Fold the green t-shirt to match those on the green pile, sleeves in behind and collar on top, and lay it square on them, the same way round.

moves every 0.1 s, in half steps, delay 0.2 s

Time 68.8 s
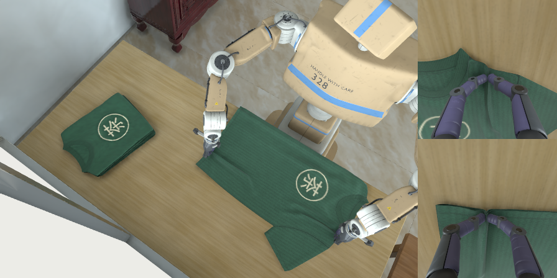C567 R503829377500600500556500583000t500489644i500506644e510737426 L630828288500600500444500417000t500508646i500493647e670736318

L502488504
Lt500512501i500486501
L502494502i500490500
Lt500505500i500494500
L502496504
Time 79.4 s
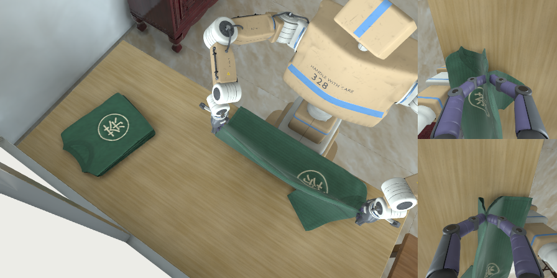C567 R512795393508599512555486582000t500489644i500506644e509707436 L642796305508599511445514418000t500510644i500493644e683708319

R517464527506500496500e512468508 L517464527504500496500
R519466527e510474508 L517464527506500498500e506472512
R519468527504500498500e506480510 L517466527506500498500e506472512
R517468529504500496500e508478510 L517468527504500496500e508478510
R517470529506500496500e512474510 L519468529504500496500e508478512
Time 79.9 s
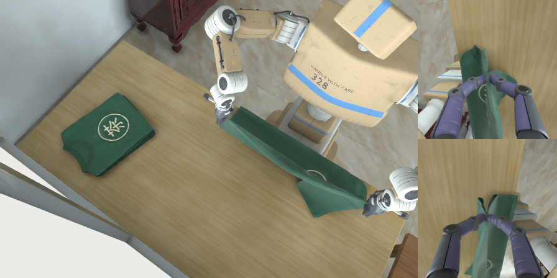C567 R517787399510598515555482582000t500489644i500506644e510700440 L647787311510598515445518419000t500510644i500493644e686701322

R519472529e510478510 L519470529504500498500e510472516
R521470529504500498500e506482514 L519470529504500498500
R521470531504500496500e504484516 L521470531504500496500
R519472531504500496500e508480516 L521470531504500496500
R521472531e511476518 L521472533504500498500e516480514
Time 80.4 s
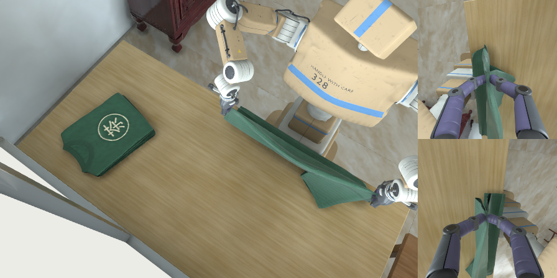C567 R522779407512598519555478581000t500489644i500506644e512693446 L652780318512598518445522419000t500510644i500493644e691694326

R521474531504500498500e509480518 L521474533504500498500e513476518
R521476533504500498500e506486516 L521474533504500498500e514480516
R521478533504500496500 L523476533504500498500
R523480533504500496500 L523480533504500498500
R523482533 L523482535504500498500
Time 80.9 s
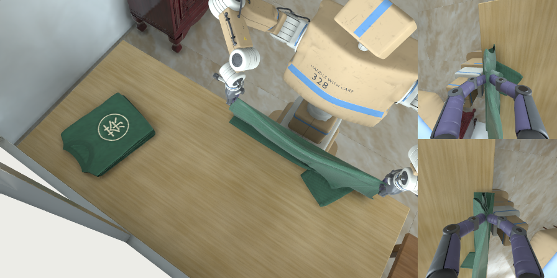C567 R527773415514597521554474580000t500489644i500506644e514688452 L657773327514597521446526420000t500510643i500493644e696688330

R523484535504500498500 L523482535
R523484537 L523484535502500498500
R523486535502500498500 L523486535504500496500
R521488531502500498500 L521488533
R519490529 L519490529
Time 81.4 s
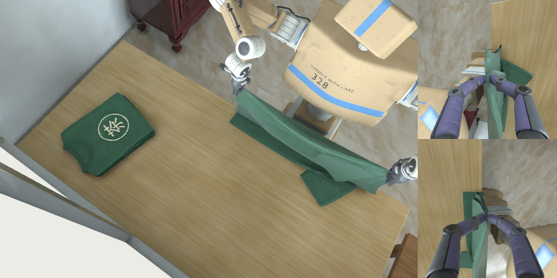C567 R533769424516596524554472579000t500489644i500506644e513687459 L663769335516596524446528420000t500510643i500493644e703687333

R517492527502500498500 L517492527
R515494522 L515492522502500498500
R513494518t500519490 L513494520
R512494514502500500500 L510496516
R508496512 L508496512502500500500
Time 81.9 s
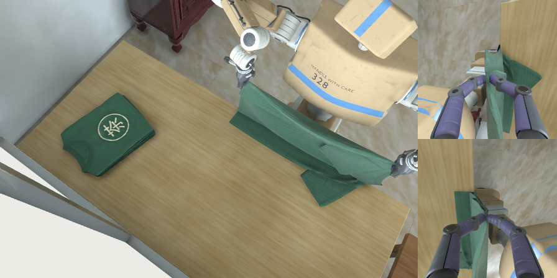C567 R537767430517595525553470579000t500489644i500506644e512687465 L668767342517595525447530421000t500510643i500493644e709687334

hold
R502498504
L502498502
hold
hold
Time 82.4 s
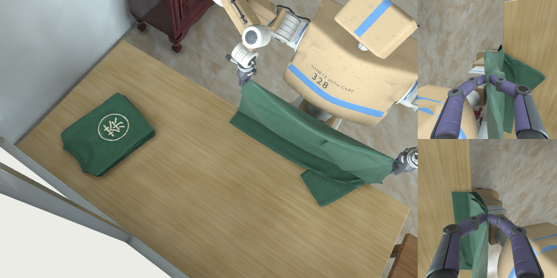C567 R539767432517595526553469579000t500489644i500506644e512688466 L669767344517595526447531421000t500510643i500493644e710687335

hold
hold
hold
hold
hold
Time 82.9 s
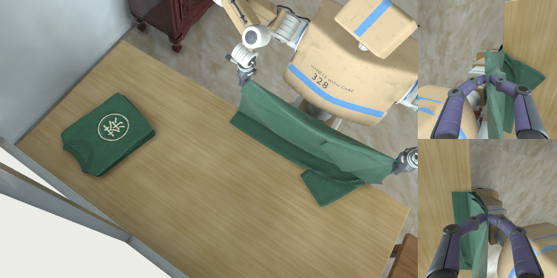C567 R539767432517595526553469579000t500489644i500506644e512688466 L669767344517595526447531421000t500510643i500493644e710687335

hold
hold
hold
hold
hold
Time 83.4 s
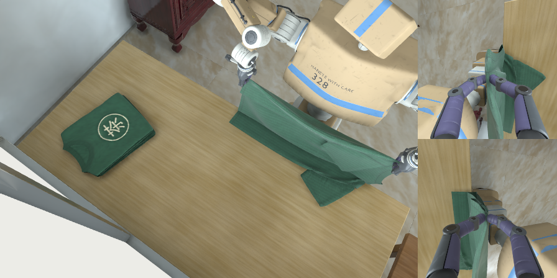C567 R539767432517595526553469579000t500489644i500506644e512688466 L669767344517595526447531421000t500510643i500493644e710687335

hold
hold
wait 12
R502502502 L500504502
R502508500 L500510500
R498516498 L498516498e494502496
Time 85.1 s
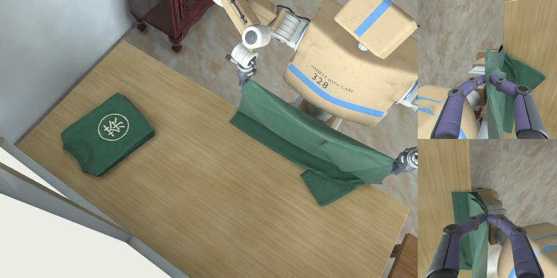C567 R539767432517595526553469579000t500489644i500506644e512688466 L669767344517595526447531421000t500510643i500493644e710687335

R496520494e496504488 L496518496
R492518490 L494518490
R490516486498500500500 L490516484498500502500
R487514480498500502500 L487512480
R485510478498500502500 L483510475496500502500
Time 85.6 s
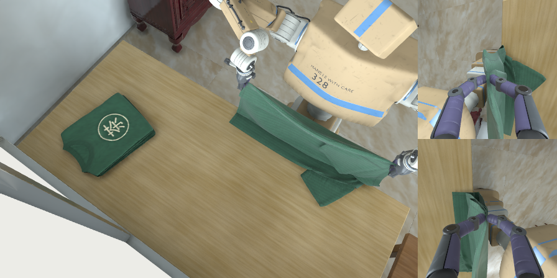C567 R538771430517595526553469579000t500489644i500506644e512689464 L668771343518595526447531421000t500510643i500493644e708689333

R483508475496500502500 L483510473
R483508475 L485508476498500502500
R483506475498500502500 L485506478496500502500
R483506475498500502500 L483506475496500502500
R485506476496500502500 L483506475
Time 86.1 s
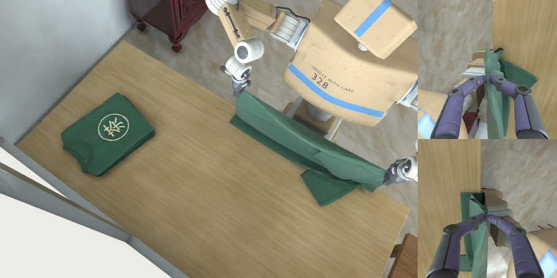C567 R533775424516596524553471579000t500489644i500506644e511690459 L663775336516596524446529421000t500510643i500493644e703690330

R485506478496500502500 L485506476498500502500
R485508480 L485508478496500504500
R487510480498500502500 L487510480
R489514482498500504500 L487514482
R488516484 L489518482
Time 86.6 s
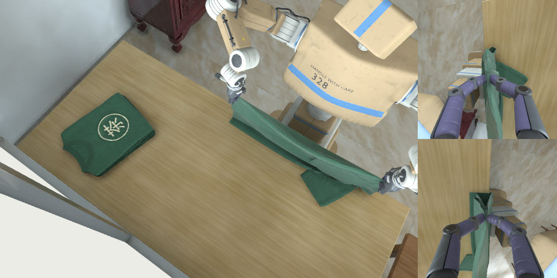C567 R528777417515596522554473580000t500489644i500506644e511691453 L658777329515596522446527420000t500510643i500493644e698691329

R488520484498500502500 L489520482498500502500
R490522484e501508480 L488520484
R492522488498500500500e501508482 L490522488
R492520490 L492520490
R496516494498500502500 L496514494498500502500
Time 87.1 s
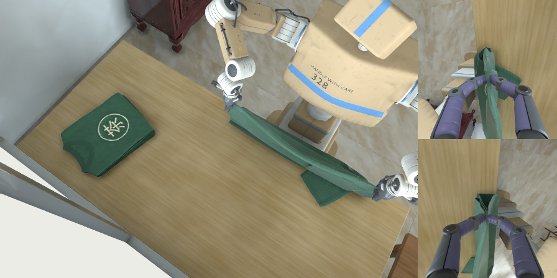C567 R525783411514597521554475580000t500489644i500506644e511694448 L655783323514597521446525420000t500510643i500493644e693694326

R498510496 L498510496
R500504500 L500504498
hold
hold
hold
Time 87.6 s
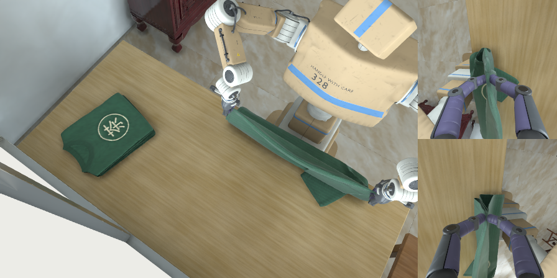C567 R523787409513597520554476581000t500489644i500506644e511696446 L653787321513597520446524420000t500510643i500493644e691696325

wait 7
R500500498 L500502500
R498506496 L496506496498500500500
R494512492 L494510492
R492514490498500500500 L492514490
R490520486 L490520486498500502500
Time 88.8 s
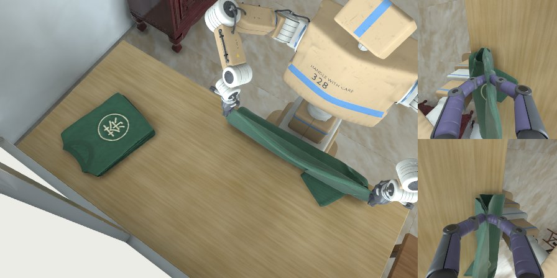C567 R523788409513597520554476580000t500489644i500506644e511696445 L653788320513597520446524420000t500510643i500493644e691697324

R490524484498500502500 L488524484e482524487
R489526482498500502500e493530480 L487524482e480526487
R489524482496500502500 L487524482498500502500
R489526482 L487526482496500502500
R489524482498500502500 L487526482
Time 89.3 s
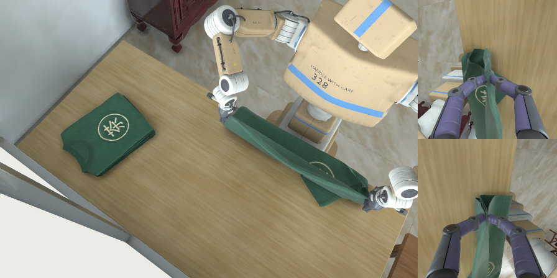C567 R520794404513597519554477581000t500489644i500506644e510701440 L650794316513597519445523419000t500510643i500493644e687701322

R487526482498500502500 L487526482498500502500
R487526482498500502500 L487526482498500502500e480532489
R487524482498500502500e499532478 L489524482e482532489
R489524482e499534478 L489524482498500502500
R487526482498500502500 L487526480
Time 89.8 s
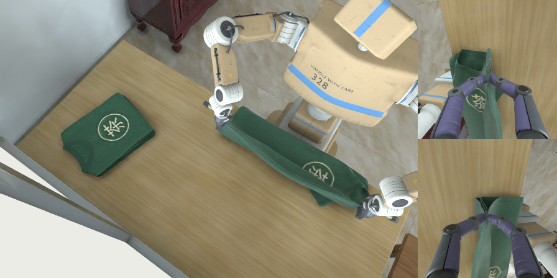C567 R516802399512598518554479581000t500489644i500506644e510706435 L645802310512598517445521419000t500510643i500493644e681707320

R487524482 L487524480
R489526482498500502500 L487524482498500502500
R489524480 L489526482496500502500e480534495
R487524480498500502500e507532476 L489526482
R487526482e505538478 L489526482
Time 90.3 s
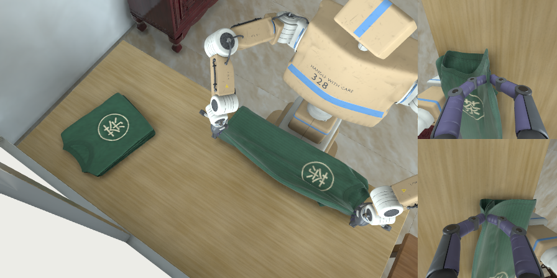C567 R513809393511598517555480581000t500489644i500506644e510713430 L642809304511598517445520419000t500510643i500493644e675714319

R487526482498500502500e509530476 L487524482498500502500
R489524480 L487524482
R489524482498500502500 L487524480e466538501
R489526482 L487526482498500502500
R489524482496500502500e513536478 L488526484
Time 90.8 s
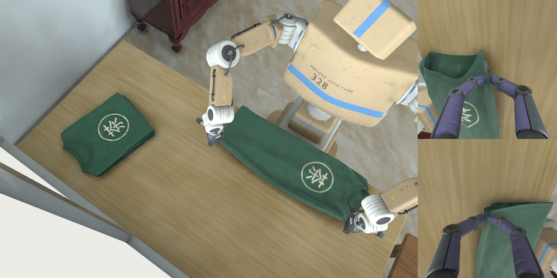C567 R509817387510598516555482582000t500489644i500506644e512721424 L638817298510598515445518419000t500510644i500493644e669721318

R488524484 L490524484496500502500
R490520488 L490520486
R494516490498500502500 L492516490
R494512492 L494512494e472530511
R496508496 L498508496e480526509
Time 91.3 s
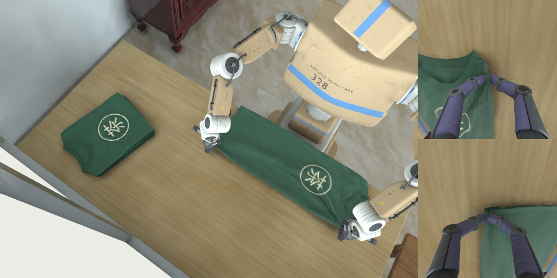C567 R505824382509599514555483582000t500489644i500506644e516728418 L634824293509599514445516418000t500510644i500493644e662729320

L500504500498500500500e486518508
R502498502 L502498502
hold
hold
hold
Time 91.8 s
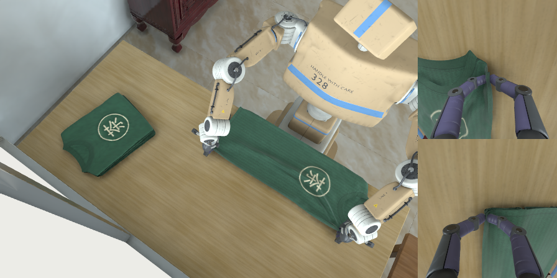C567 R504826380508599513555484582000t500489644i500506644e517731416 L633827291509599513444516418000t500510644i500493644e659733321

hold
hold
L504498506
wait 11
L504496504
hold
R502498502 L502496502
R500498500 L500498500
R498498500 L498498498
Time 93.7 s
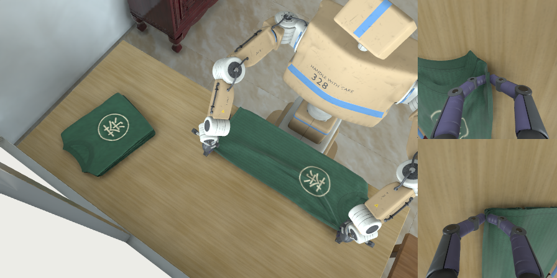C567 R504827380508599513555484582000t500489644i500506644e517731416 L633827291509599513445516418000t500510644i500493644e660733321

R498498500 L498498496
R498498498 L498498496
R498498498 L498498496
R500496498 L500496498
R500496500 L500496500
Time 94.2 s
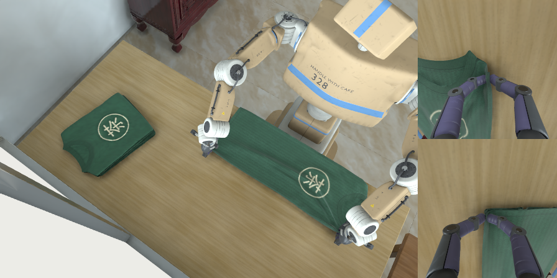C567 R503827379509599513555484582000t500489644i500506644e519732415 L632827290509599513445516418000t500510644i500493644e656735322

hold
R502498504 L502498504
hold
hold
hold
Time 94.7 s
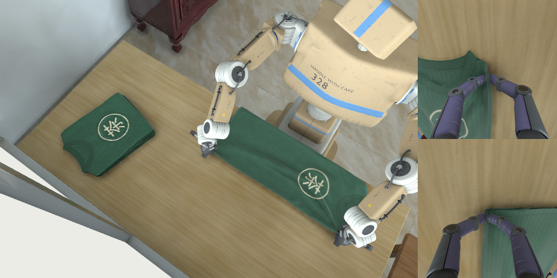C567 R502827378508599513555484582000t500489644i500506644e520732414 L631827288509599513444516418000t500510644i500493644e654736324

hold
L506496506
R504496506
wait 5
Rt500517492i500476486 Lt500483492i500524486
R502494504t500507497i500490495 L504496506t500494497i500510495
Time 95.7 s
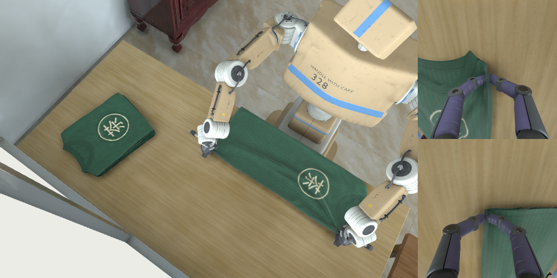C567 R502827378508599513555484582000t500489644i500506644e520732414 L632827289509599513445516418000t500510644i500493644e655736323

R502492504t500493501i500508501 L504492504t500507502i500492502
R502490502t500491502i500513503 L504490504t500510502i500487503
R502490502t500483502i500522503 L502488504t500517502i500479503
R502490502t500488501i500516502 L502488504t500512501i500484502
R502492504t500494500i500509500 Lt500506500i500492500
R504494504i500502500
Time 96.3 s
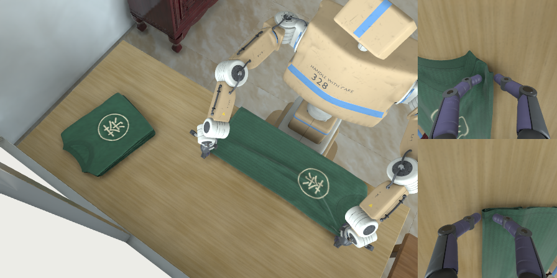C567 R502825378508599513555484582028t500477646i500521647e520731414 L631826288509599513444516418028t500524646i500479647e655735323

R504496504
hold
hold
R504486506498500500500t500499500 L504484506498498502500t500501500i500499500
R504474506496500502500t500497500i500503500 L504470506496498504500t500503500i500497500
R504460506494500504500 L506458506494500504500
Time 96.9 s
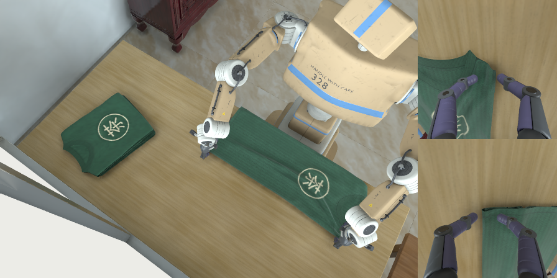C567 R502825378508599513555484582036t500474646i500526647e520731414 L631825288509599513445516418036t500526646i500474646e654734323

R504452504492500506500t500497500i500504500 L506450506492500506500t500504500i500496500
R504454502492492504500 L504452508494492504500
R506458502494484502500t500497500i500503500 L500458512496482502500t500503500i500497500
R510464500498480502500 L497464518498478502500
R514466496498478502500t500497500i500503500 L495468524498478502500t500503500i500497500
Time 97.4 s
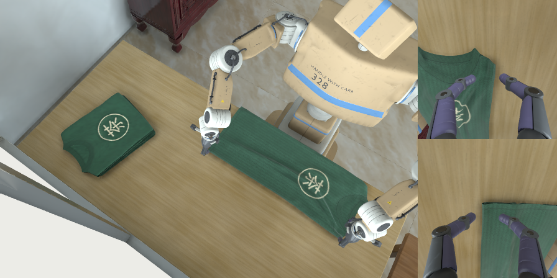C567 R502814378505600507552492585043t500470646i500530647e514722421 L631814289505600507448508415045t500531646i500470646e665724319

R522468493498476500500 L493468532498476500500
R526470489498476500500t500497500i500504500 L491470538498476500500t500503500i500496500e508476502
R530470485498476500500i500503500 L487472546498476500500e508468504
R534472485498478500500t500496500i500504500 L484474554498478500500t500503500i500496500e502470506
R539474481496478500500i500502500 L480476559498478500500e500476506
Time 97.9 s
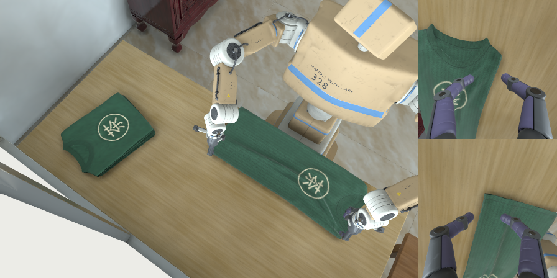C567 R507806375502600506533494594051t500466646i500534647e515715422 L629806296502600505468505406052t500535646i500466646e671718318

R543478477496476500500t500497500i500503500 L478476567498476500500t500503500i500497500e496480506
R547480475498476500500 L476478573500476500500e490486506
R551480474498478500500t500497500i500504500e527498473 L474482577500478502500t500503500i500497500e484486508
R557482472498478500500i500503500 L471484583498478502500e476486511
R559486470498478500500t500497500i500504500 L469486591498476500500t500503500i500497500e465478517
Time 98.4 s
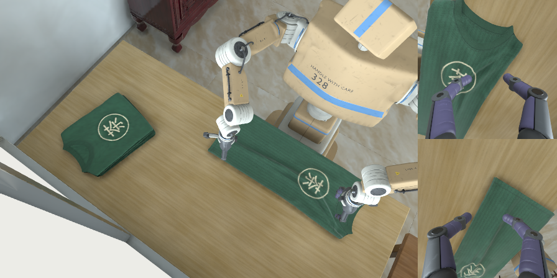C567 R518800368501600504512496599059t500462646i500537647e520711418 L623800313501600503488503401059t500538646i500462646e672712320

R563486466496476500500i500502500 L467488599500476500500e453482521
R567488462496476500500t500497500i500503500 L465488603500476500500t500503500i500497500e449490520
R563492466498478500500 L467492597500478500500e447500520
R559496468498482500500 L469496589500482502500i500498500e447502522
R547496475498486500500 L476496569500486502500
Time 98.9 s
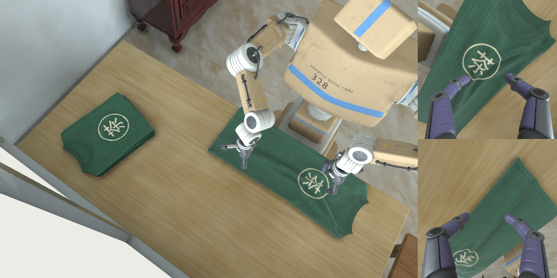C567 R535797358500600501490499599067t500458646i500541647e529709411 L614797338501600501510500400066t500542646i500459646e663707324

R533496483498490500500 L482496549500490500500
R518498493 L491498528500494500500
L498498510
hold
hold
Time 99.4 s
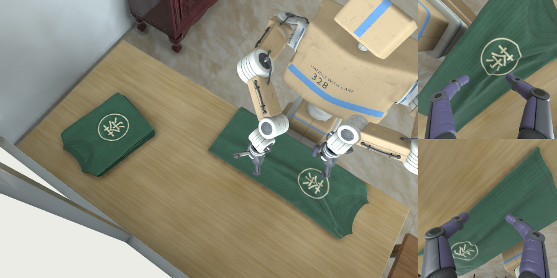C567 R543797353500600501481500598068t500457646i500542647e537710405 L609797352500600500519500402068t500543646i500458646e652707329

hold
hold
L500498500
R498498502 L498498498
hold
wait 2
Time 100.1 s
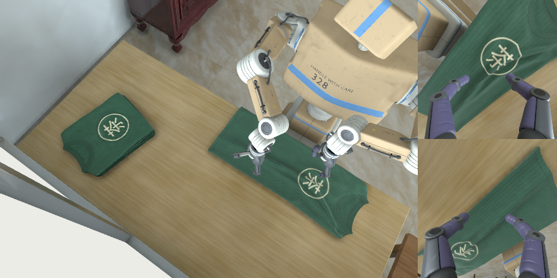C567 R543797353500600500481500598069t500457646i500542647e537710405 L608797351500600500519500402068t500543646i500458646e652707329

B500499501
B499496508
B498491520
B496485532
B495480543
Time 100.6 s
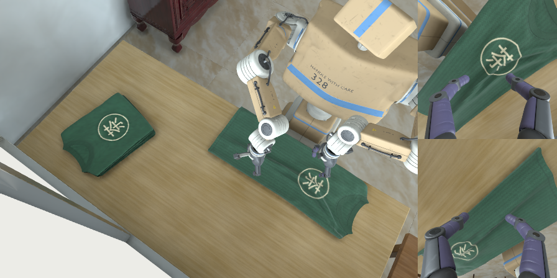C567 R544797352500600500479500598069t500457646i500542647e537710405 L609797351500600500521500402068t500543646i500458646e653707330

B494475555
B494471562
B493467570
B493465574
B493464577
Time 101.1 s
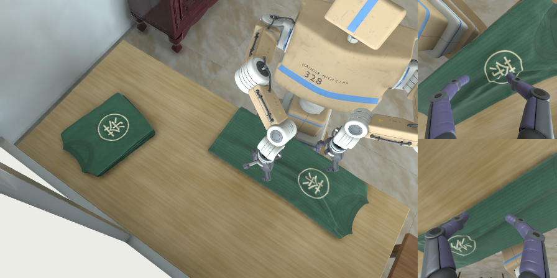C567 R551797346500600500461500592069t500457646i500542647e535710397 L615797357500600500539500408068t500543646i500458646e662707343

B493464577
B493464577
B493466572
B493469566
B494472560
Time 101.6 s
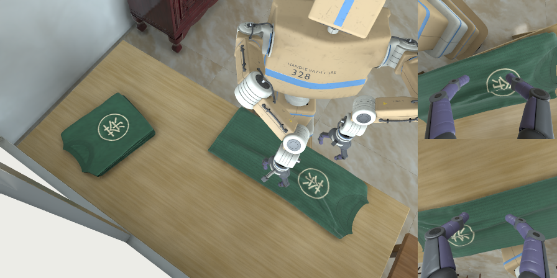C567 R564797339500600500436500577069t500457646i500542647e534710383 L622797368500600500564500423068t500543646i500458646e671707368

B495477548
B496482539
B497487528
B498493515
hold
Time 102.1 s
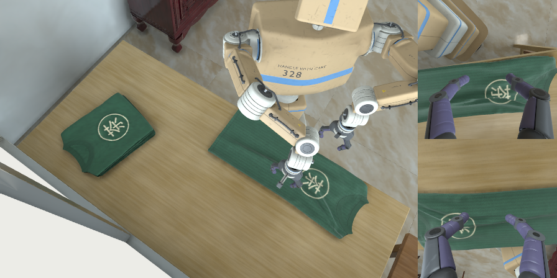C567 R573797337500600500423500564069t500457646i500542647e536710374 L625797376500600500577500436068t500543646i500458646e673707387

hold
hold
hold
hold
R498502504 L492500504
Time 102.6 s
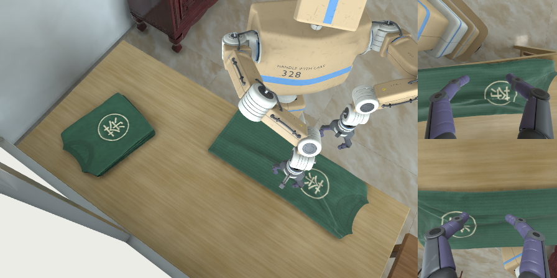C567 R575797337500600500422500562069t500457646i500542647e536710373 L625797377500600500578500438068t500543646i500458646e673707389

R498508502500498500500 L486504508500498500500
R496516502 L478510509
R496522502500496500500 L470516511500498500500
R496526500500496500500 L464520513500496500500
R496530500500496500500 L464522513500496500500
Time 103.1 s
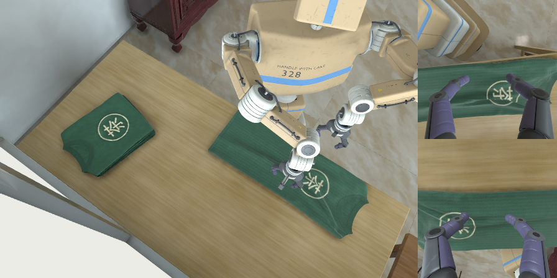C567 R574800337500600501421499562069t500457646i500542647e536711372 L622799378500600500579500438068t500543646i500458646e671708388

R496532502498496500500 L466526513500496500500
R496532502498494500500 L466528513500496500500
R496530502500494500500 L470528511498496500500
R496532502500496500500 L474530509498496502500
R498532502500496500500 L476532507500496502500
